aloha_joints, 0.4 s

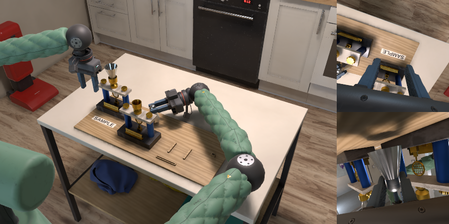R joints 88 11 -96 64 -8 88 -96, 782 192 87, -78 60 -16, -61 -79 1, 25. L joints 124 65 -100 119 112 -102 -115, 609 346 241, 0 0 -100, -18 98 0, 48. Torso joints 453. Camera -62 -562 1013, 60 48 -64, 60 -80 -3
[2.165, 1.140, -1.742, 2.077, 1.958, -1.773, -2.002, 0.44, 1.541, 0.196, -1.670, 1.122, -0.142, 1.539, -1.675, 0.23, 0.453]

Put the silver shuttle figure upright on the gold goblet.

[2.162, 1.141, -1.741, 2.078, 1.956, -1.772, -2.002, 0.44, 1.641, 0.221, -1.735, 1.167, 0.009, 1.505, -1.236, 0.21, 0.454]
